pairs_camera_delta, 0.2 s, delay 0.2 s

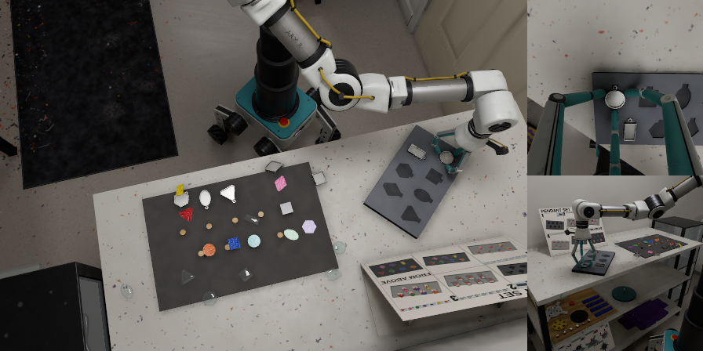R 535 -55 1288, 1 30 95, -91 40 -12, 43, tips 0 -28 199, 24 14 199, -24 14 199. Base. Camera 1242, -1 -31 -95

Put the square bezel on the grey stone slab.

position x=-3 y=-2 z=-8 rotation rx=+0.1 ry=-0.3 rz=-0.9 grip=+7 thumb thumb_x=+0 thumb_y=-5 thumb_z=+1 index index_x=+4 index_y=+2 index_z=+0 middle middle_x=-4 middle_y=+2 middle_z=+0 | base forward=+0 left=+0 turn_left=+0.0
